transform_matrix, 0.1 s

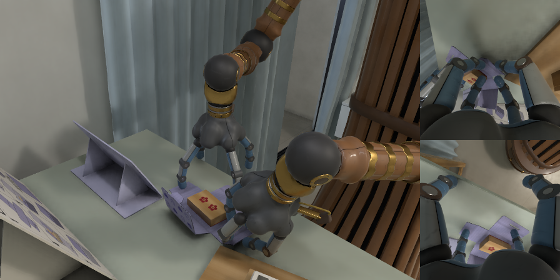R 542 -135 21, -2 -2 -100, 10 99 -2, 180, tips 0 -100 179, 100 0 179, 0 100 179, -100 0 179. L 626 74 34, 3 -47 -88, -6 88 -47, 38, tips 0 29 179, 28 0 179, 0 -28 179, -28 0 179. Camera 1006 492 568, -50 -71 -50, -83 55 4
right matrix: -0.995 0.101 -0.024 0.542 0.101 0.995 -0.019 -0.135 0.022 -0.021 -1.000 0.021; gripper: 0.180; thumb: 0.000 -0.100 0.179; index: 0.100 0.000 0.179; middle: 0.000 0.100 0.179; ring: -0.100 0.000 0.179
left matrix: -0.998 -0.062 0.031 0.626 -0.069 0.879 -0.472 0.074 0.002 -0.473 -0.881 0.034; gripper: 0.038; thumb: 0.000 0.029 0.179; index: 0.028 0.000 0.179; middle: 0.000 -0.028 0.179; ring: -0.028 0.000 0.179

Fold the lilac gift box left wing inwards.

right matrix: -0.992 0.097 -0.081 0.539 0.102 0.993 -0.065 -0.138 0.074 -0.073 -0.995 0.008; gripper: 0.165; middle: 0.001 0.092 0.181; ring: -0.095 -0.001 0.180
left matrix: -0.998 -0.061 0.031 0.627 -0.069 0.878 -0.473 0.066 0.002 -0.474 -0.880 0.040; thumb: 0.000 0.028 0.179; middle: 0.000 -0.029 0.179; ring: -0.029 0.000 0.179
